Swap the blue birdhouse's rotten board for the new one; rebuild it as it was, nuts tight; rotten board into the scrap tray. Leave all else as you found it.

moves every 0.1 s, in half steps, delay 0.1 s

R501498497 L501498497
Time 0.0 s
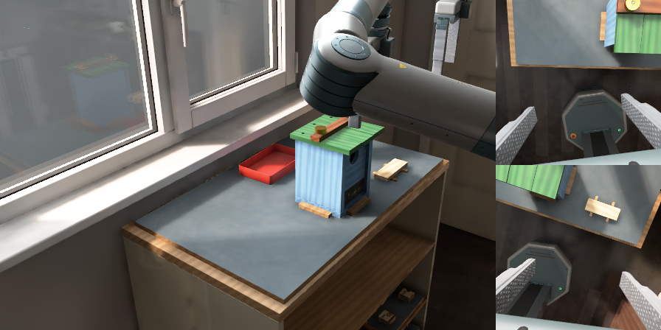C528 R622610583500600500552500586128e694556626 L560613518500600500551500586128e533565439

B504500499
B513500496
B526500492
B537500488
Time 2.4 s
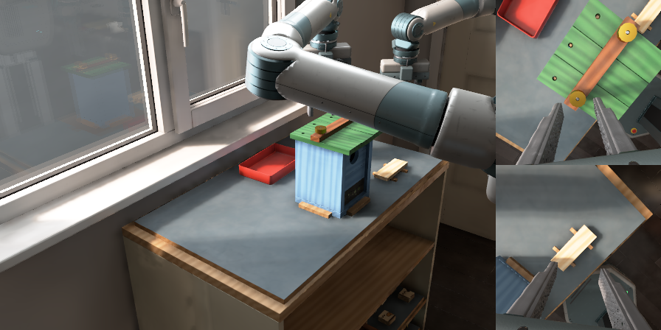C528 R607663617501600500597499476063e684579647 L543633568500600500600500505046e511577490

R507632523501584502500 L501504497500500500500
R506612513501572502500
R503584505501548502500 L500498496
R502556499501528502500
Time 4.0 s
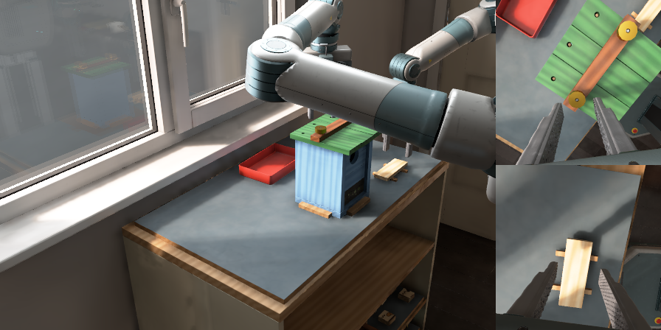C528 R608687620499600500576500435063e683590648 L543633568500600500600500505046e510577490

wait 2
L501510497500518500500
L499522498500536500500
L499538498500550500500
L497546499500550500500
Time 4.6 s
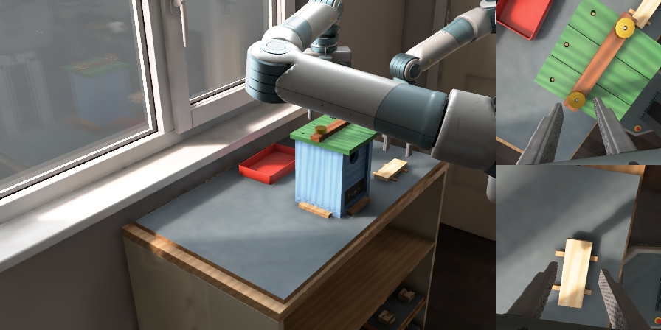C528 R608687620499600500576500435063e683590648 L543635568500600500600500494046e510579490

L499546498500536500500
L499538498500520500500
L501524497
L500512496500496500472
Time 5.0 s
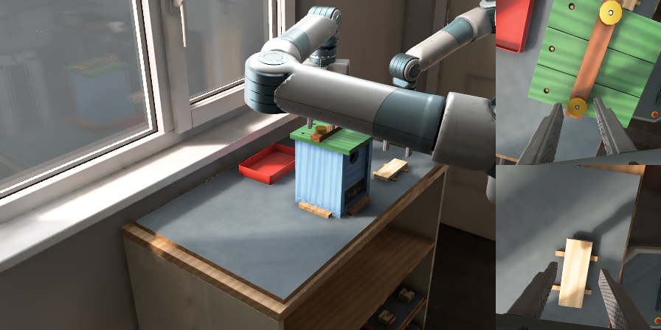C528 R608687620499600500576500435063e683590648 L543643568500600500597500475046e509584490

L500502496500454500500
L503500496500408500500e502484499
L503500496500372500500e505456497
L501500497500354500500
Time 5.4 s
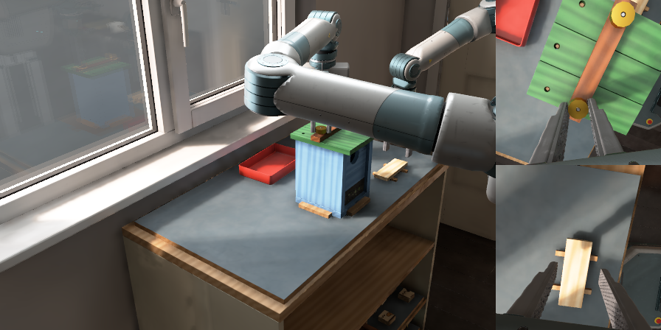C528 R608687620499600500576500435063e683590649 L543643568500600500600500503029e510582490

L501500497500350500500e507456497
L501500497500348500500
L500500496500348500500
L500500496500346500500
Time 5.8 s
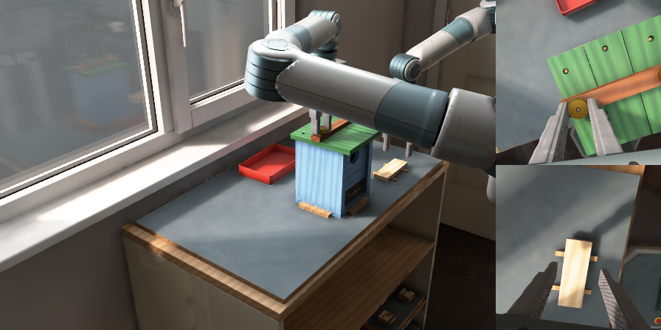C528 R608687620499600500576500435063e683590648 L543643568500600500565500576029e511575489

L500500496500346500500
L500500496500348500500
L500500496500348500500e507474501
L500500496500348500500
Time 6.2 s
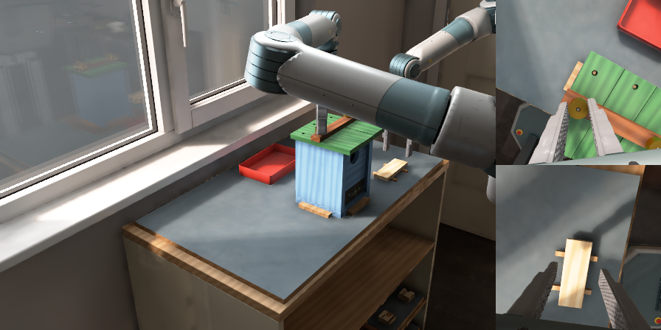C528 R608687620499600500576500435063e683590648 L543643568500600500486500599029e511572489

L500500496500348500500
L499500494500348500500
L499500494500348500500
L499500494500346500500e512466503
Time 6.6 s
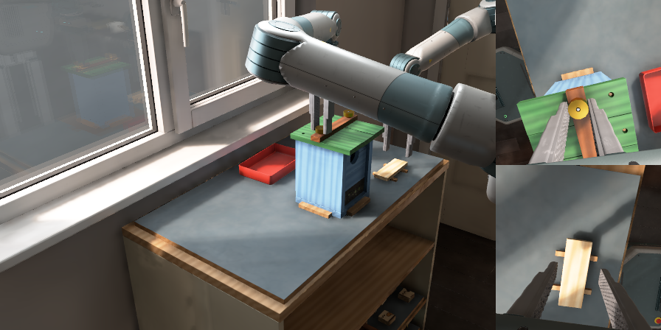C528 R608687620499600500576500435063e683590649 L543643568500600500417500555029e513567488

L501500493498346501500
L501500493498344501500
L501500493498344501500
L501500493500342500500
